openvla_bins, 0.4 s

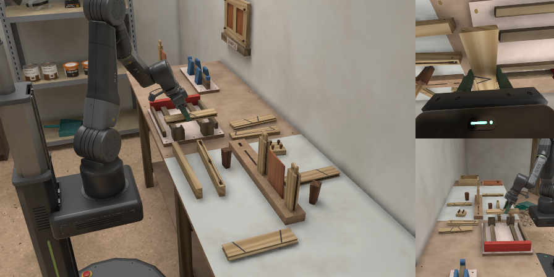R -90 -96 1661, 38 73 57, -33 -47 82, 49. Base. Camera 864, -1 -87 -50

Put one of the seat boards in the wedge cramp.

106 92 191 127 130 129 90 128 128 128
